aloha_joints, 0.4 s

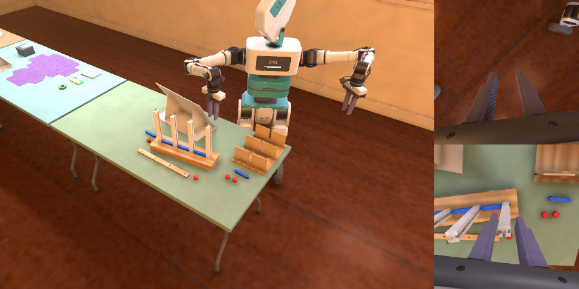R joints 94 53 -76 87 91 -108 71, 497 -336 333, -1 -1 -100, 60 80 -1, 30. L joints 129 67 -114 97 106 -101 141, 430 400 363, 0 0 -100, -92 -39 0, 32. Torso joints 397. Base. Camera 1855 -226 1334, -75 -5 -66, -7 100 1
[2.257, 1.174, -1.995, 1.689, 1.847, -1.757, 2.458, 0.25, 1.647, 0.928, -1.330, 1.518, 1.593, -1.887, 1.245, 0.23, 0.397, 0.000, 0.000, 0.000]

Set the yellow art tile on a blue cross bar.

[2.258, 1.175, -1.995, 1.689, 1.848, -1.758, 2.458, 0.25, 1.661, 0.696, -1.373, 1.453, 1.606, -1.838, 1.033, 0.23, 0.397, 0.000, 0.000, 0.000]
